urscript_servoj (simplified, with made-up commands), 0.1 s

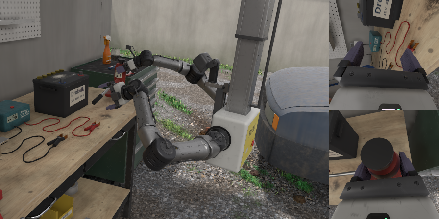R joints 124 6 -103 56 85 -52 -138, 725 18 1083, 84 24 -48, 28 -96 1, 68. L joints 121 76 -83 114 65 -70 -41, 515 433 1055, 93 8 -37, -36 -12 -93, 94. Torso joints 23. Base. Camera -334 1570 1514, 41 -85 -33, -88 -46 10
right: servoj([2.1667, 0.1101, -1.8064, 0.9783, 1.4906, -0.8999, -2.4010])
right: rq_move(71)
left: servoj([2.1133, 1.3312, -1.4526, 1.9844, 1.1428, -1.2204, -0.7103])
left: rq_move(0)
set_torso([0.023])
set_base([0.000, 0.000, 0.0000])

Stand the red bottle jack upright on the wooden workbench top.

right: servoj([2.1571, 0.1263, -1.8194, 1.0142, 1.4626, -0.8698, -2.3534])
right: rq_move(98)
left: servoj([2.1096, 1.3264, -1.4547, 1.9782, 1.1375, -1.2130, -0.7089])
set_torso([0.025])
set_base([0.000, 0.000, -0.0003])
